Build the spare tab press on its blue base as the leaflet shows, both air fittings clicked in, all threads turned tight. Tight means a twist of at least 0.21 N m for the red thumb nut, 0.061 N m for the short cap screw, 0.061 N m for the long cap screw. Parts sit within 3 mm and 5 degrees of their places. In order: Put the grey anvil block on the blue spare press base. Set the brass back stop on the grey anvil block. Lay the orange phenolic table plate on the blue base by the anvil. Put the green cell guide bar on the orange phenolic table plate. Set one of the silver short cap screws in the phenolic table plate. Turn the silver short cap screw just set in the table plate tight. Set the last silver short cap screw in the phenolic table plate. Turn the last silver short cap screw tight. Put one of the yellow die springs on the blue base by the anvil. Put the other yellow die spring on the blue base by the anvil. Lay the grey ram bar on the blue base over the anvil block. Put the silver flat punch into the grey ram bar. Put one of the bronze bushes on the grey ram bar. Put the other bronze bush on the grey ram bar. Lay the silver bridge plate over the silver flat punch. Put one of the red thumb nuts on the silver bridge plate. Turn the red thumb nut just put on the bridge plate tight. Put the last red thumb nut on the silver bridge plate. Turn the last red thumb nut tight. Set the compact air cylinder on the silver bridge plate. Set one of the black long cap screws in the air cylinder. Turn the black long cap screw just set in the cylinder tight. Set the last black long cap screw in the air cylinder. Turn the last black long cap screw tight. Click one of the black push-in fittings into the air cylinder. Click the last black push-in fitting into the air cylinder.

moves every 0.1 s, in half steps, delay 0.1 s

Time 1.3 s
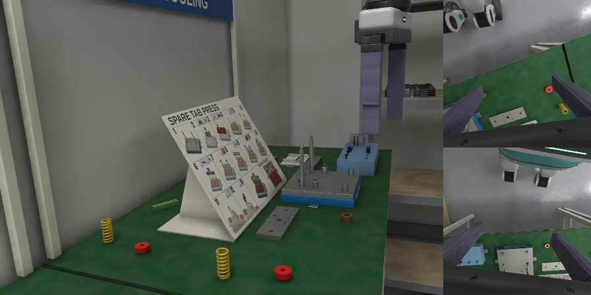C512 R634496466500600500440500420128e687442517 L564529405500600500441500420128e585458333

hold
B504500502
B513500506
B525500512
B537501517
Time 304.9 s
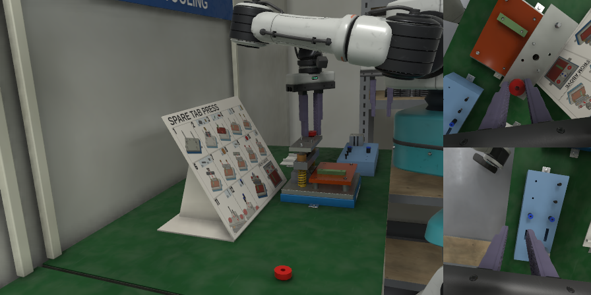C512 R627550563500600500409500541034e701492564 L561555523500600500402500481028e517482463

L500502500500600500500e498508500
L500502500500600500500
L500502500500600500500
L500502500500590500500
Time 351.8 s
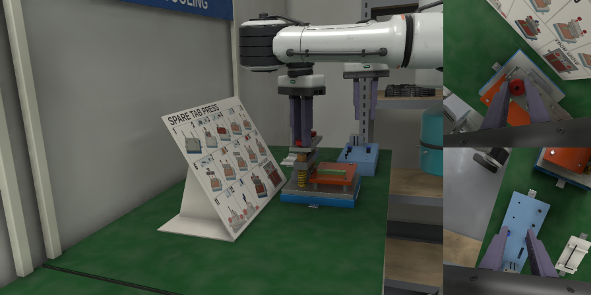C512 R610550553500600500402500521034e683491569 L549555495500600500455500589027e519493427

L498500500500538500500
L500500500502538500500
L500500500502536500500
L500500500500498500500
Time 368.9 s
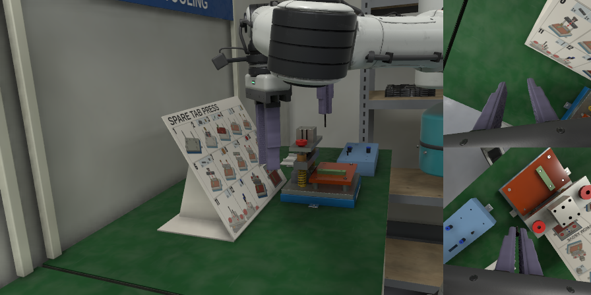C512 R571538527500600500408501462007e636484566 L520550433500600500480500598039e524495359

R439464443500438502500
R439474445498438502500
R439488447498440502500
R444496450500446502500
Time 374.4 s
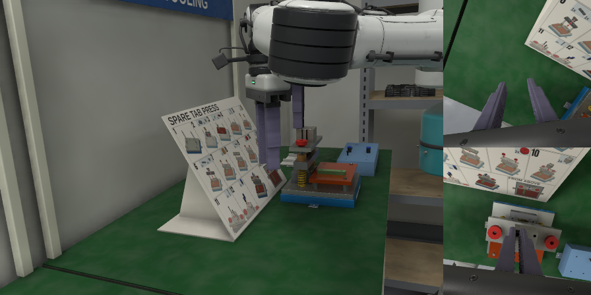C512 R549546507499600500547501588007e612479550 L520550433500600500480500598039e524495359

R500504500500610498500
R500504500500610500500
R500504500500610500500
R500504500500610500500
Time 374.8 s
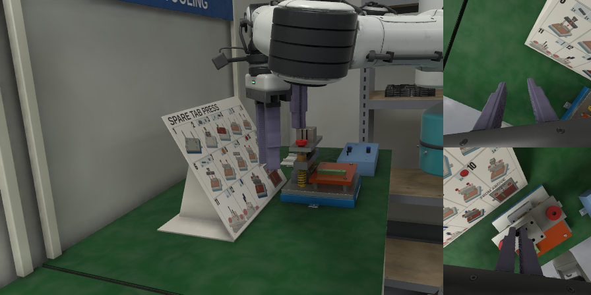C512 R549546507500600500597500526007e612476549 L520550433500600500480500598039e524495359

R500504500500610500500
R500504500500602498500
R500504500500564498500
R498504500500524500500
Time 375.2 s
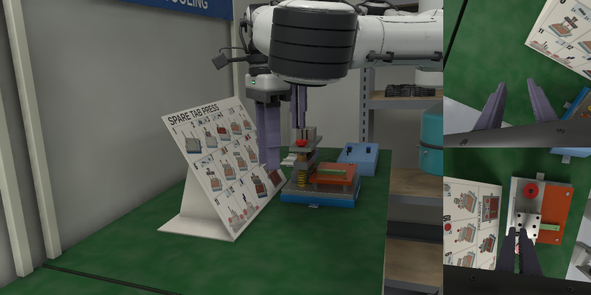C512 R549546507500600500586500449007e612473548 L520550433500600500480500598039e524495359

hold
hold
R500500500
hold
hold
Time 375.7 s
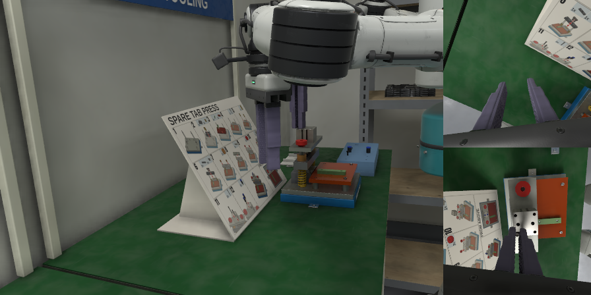C512 R549546507500600500580500440007e612473548 L520550433500600500480500598039e524495359

hold
R498500500500500500510
R500500500500500500508
hold
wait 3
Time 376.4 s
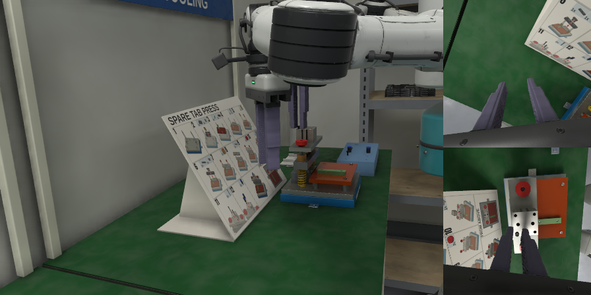C512 R549546507500600500580500440015e612473548 L520550433500600500480500598039e524495359

R500500500500496500500
R498502500500462500500
R498504500500420500500
R500504500500398500500
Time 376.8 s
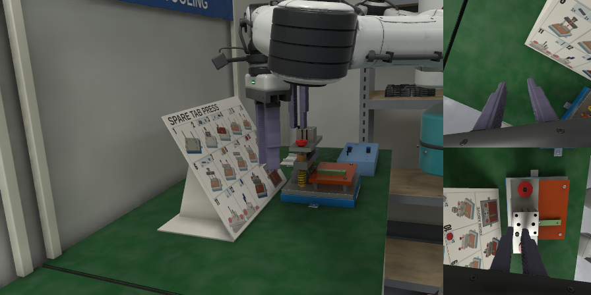C512 R549546507500600500587500450015e612473548 L520550433500600500480500598039e524495359

R502502500500392500500
R500500500500392500500
R500500500500392500500
R500500500500392500500
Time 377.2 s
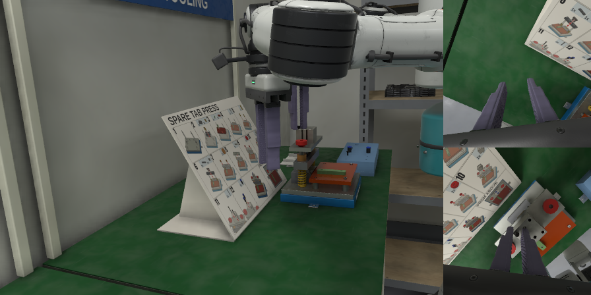C512 R549546507500600500596500527015e612477549 L520550433500600500480500598039e524495359

R500500500500392500500
R500500500500392500500
R500500500500392500500
R500500500500392500500
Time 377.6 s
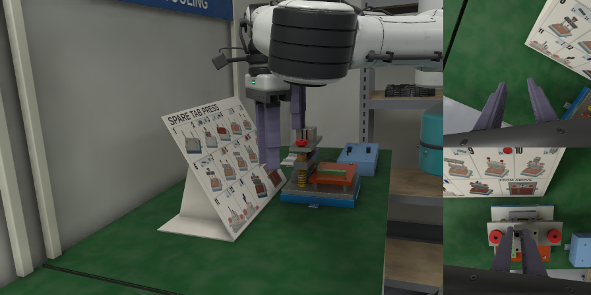C512 R549546507500600500546500589015e611480550 L520550433500600500480500598039e524495359

R500500500500392500500
R500500500500392500500
R500500500500392500500
R500500500500392500500
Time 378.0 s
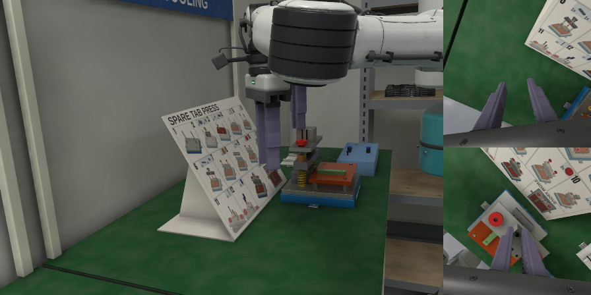C512 R549546507500600500467500594015e611483550 L520550433500600500480500598039e524495359

R500500500500392500500
R500500500500392500500
R500500500500392500500e500500500
R500500500500392500500
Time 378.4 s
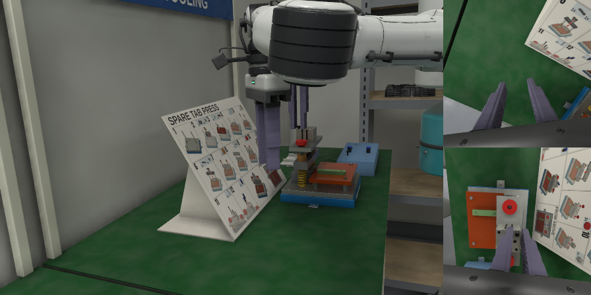C512 R549546507500600500408500540015e611485550 L520550433500600500480500598039e524495359

R500498500500392500500
R500500500500390500500
R500500500500390498500
R500500500500392498500
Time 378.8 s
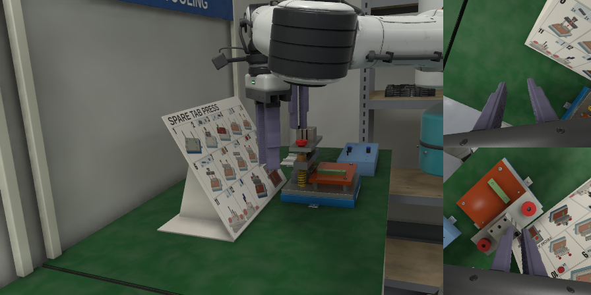C512 R549546507499600500408499460015e611486550 L520550433500600500480500598039e524495359

R500500500500392500500
R500500500500392500500
R500500500500392500500
R500500500500392500500
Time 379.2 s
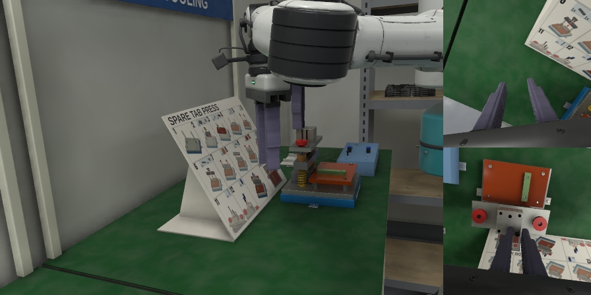C512 R549546507500600500467500406015e610488550 L520550433500600500480500598039e524495359

R500500500500394500500
R500500500500428500500
R500500500500472500500
hold
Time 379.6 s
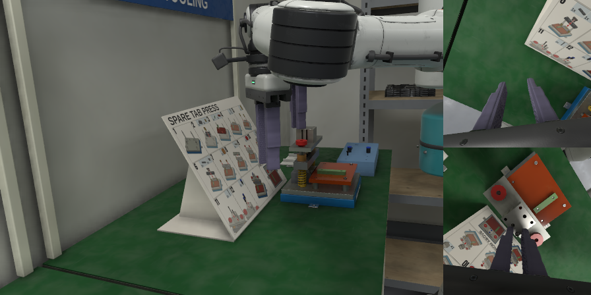C512 R549546507501600500536500407015e610489550 L520550433500600500480500598039e524495359

hold
R500500500500500500485
hold
hold
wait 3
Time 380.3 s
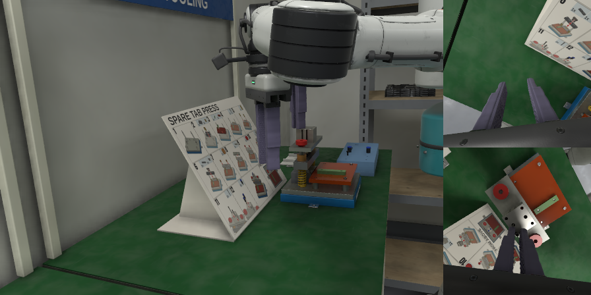C512 R549546507501600500539500408007e610489550 L520550433500600500480500598039e524495359

R500500500500518500500
R500500500502560500500
R500500500502594500500
R500500500500606500500
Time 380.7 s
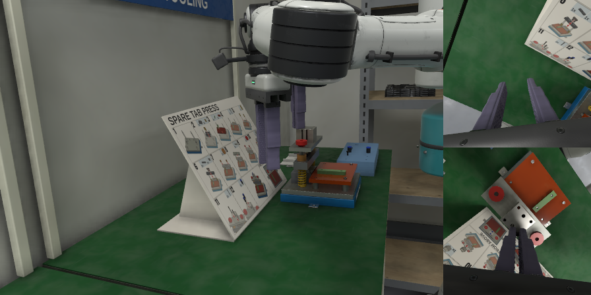C512 R549546507501600500519500402006e610489550 L520550433500600500480500598039e524495359

R500500500500608500500
R500500500502608500500e502488500
R500500500502608500500
R500500500500608500500
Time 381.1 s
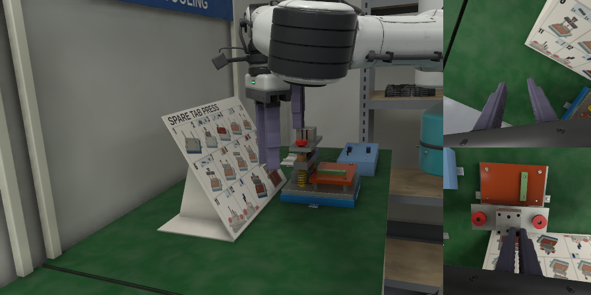C512 R549546507501600500442501419006e610488550 L520550433500600500480500598039e524495359

R500500500500608500500
R500500500500610500500
R500498500500610500500
R500498500502608500500
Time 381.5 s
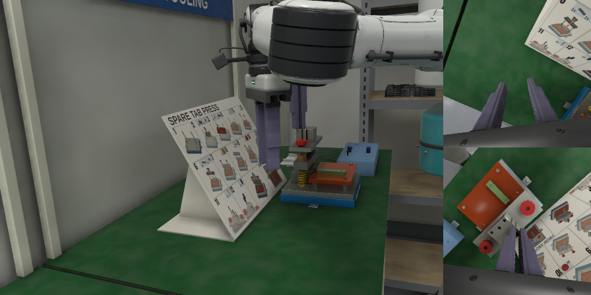C512 R549546507501600500401501487006e610486550 L520550433500600500480500598039e524495359

R500498500502608500500
R500498500500608500500e504482500
R500498500500608500500
R500498500500608500500
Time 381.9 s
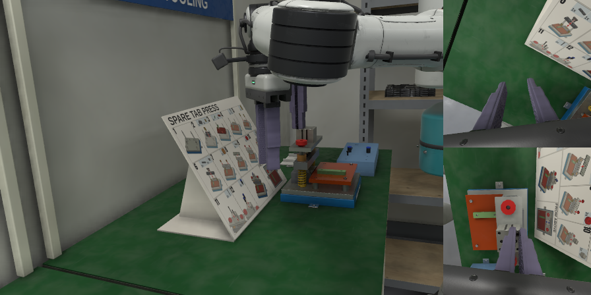C512 R549546507501600500423501564006e610484550 L520550433500600500480500598039e524495359

R498498500502608500500
R498498500502608500500
R498498500500610502500
R498498500500610502500
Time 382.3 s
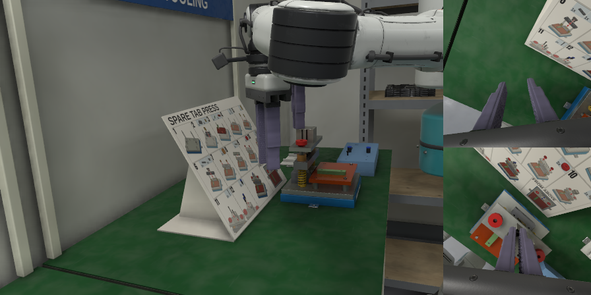C512 R549546507501600499494501600006e611481550 L520550433500600500480500598039e524495359

R498498500502608500500
R498498500502608500500
R498498500500608500500
R498496500500608502500
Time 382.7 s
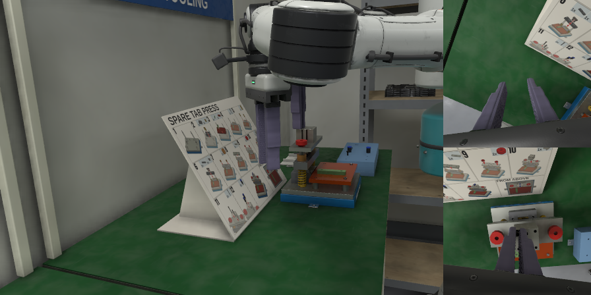C512 R549546507501600499569500572006e611479549 L520550433500600500480500598039e524495359

R498496500502608502500
R498496500500608500500
R498496500500608500500
R498496500500610500500e503476494
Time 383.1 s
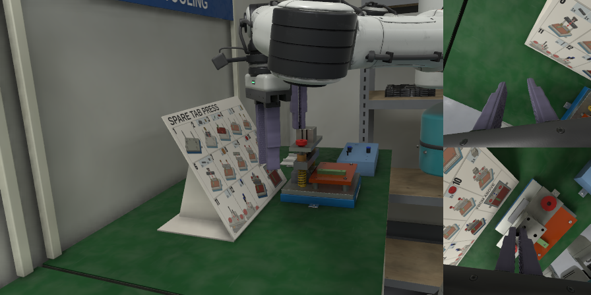C512 R549546507500600499600500499006e612476549 L520550433500600500480500598039e524495359

R498496500500592500500
R498496500502550500500
hold
hold
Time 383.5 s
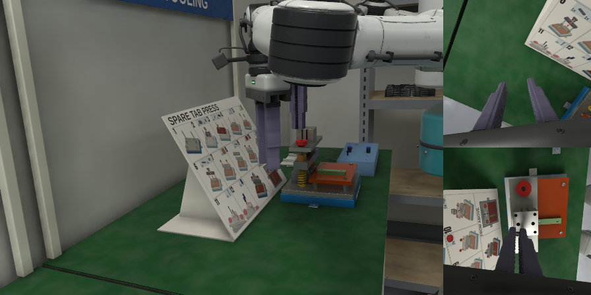C512 R549546507500600500580500440006e612473548 L520550433500600500480500598039e524495359

R500496500500498502510
R500496500500498502508
hold
hold
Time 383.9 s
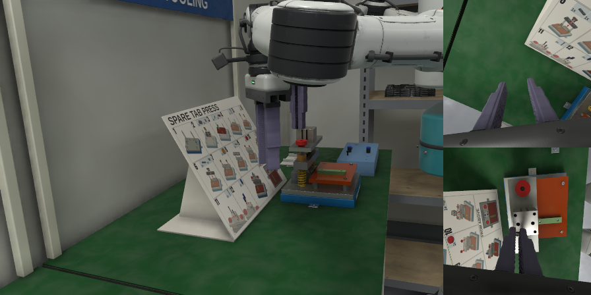C512 R549546507499600500580500439006e612473548 L520550433500600500480500598039e524495359

R498496500500500500500
hold
R502502500500496500500
R502502500500462500500
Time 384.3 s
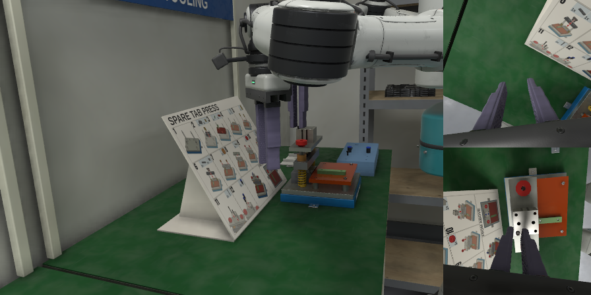C512 R549545507499600500579501439014e612473548 L520550433500600500480500598039e524495359

R500500500500420500500
R500500500500398500500
R500502500500392500500
R500500500500392500500
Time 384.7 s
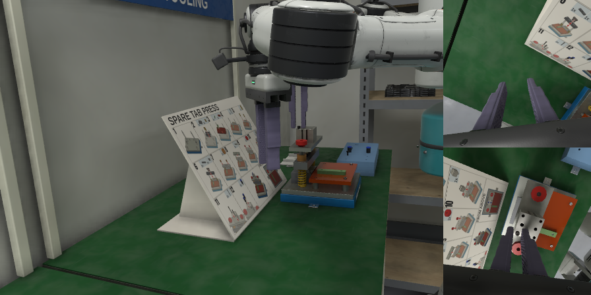C512 R549545507499600500599501485014e612475549 L520550433500600500480500598039e524495359

R500500500500392500500
R500500500502392500500
R500500500500390500500
R500500500500390500500
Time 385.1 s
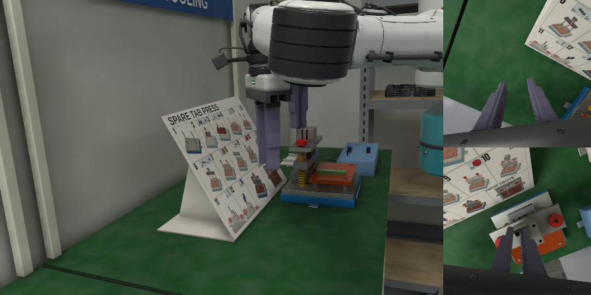C512 R549545507500600500578500562014e611479549 L520550433500600500480500598039e524495359

R500500500500392500500
R502500500500392500500
R500500500500392500500
R500500500500392500500
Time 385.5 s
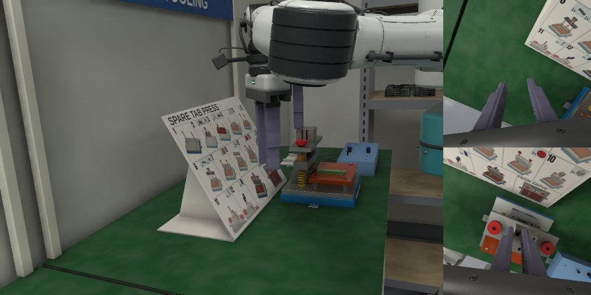C512 R549545507500600500507500600014e611482550 L520550433500600500480500598039e524495359

R500500500500392500500
R500500500500390500500
R500500500500390500500e500502500
R500500500500392500500
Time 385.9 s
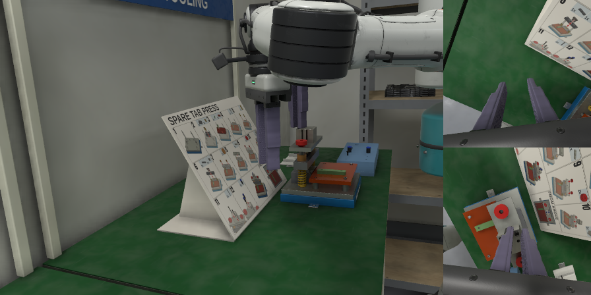C512 R549545507500600500432500573014e610484550 L520550433500600500480500598039e524495359

R500498500500392500500
R500500500500392500500
R500500500500392500500
R500500500500392498500
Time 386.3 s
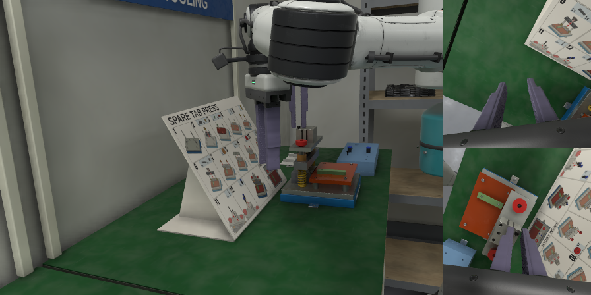C512 R549545507500600500400500500014e610485550 L520550433500600500480500598039e524495359

R500500500500392498500
R500500500500392500500
R500500500500390500500
R500500500500390500500
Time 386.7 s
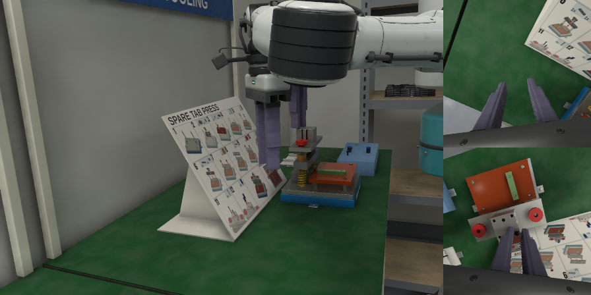C512 R549545507500600500432500427014e610487550 L520550433500600500480500598039e524495359

R500500500500392500500
R500500500500392500500
R500500500500394500500
R500500500500428500500
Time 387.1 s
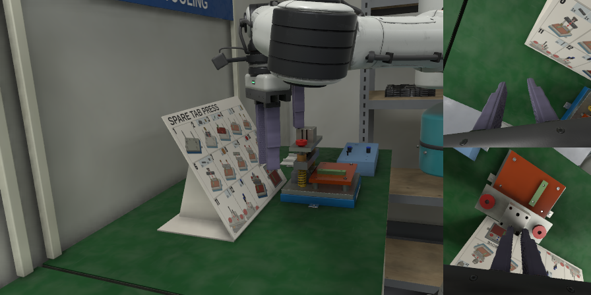C512 R549545507500600500508500400014e610489550 L520550433500600500480500598039e524495359

R500500500500472500500
hold
hold
R500500500500500500485
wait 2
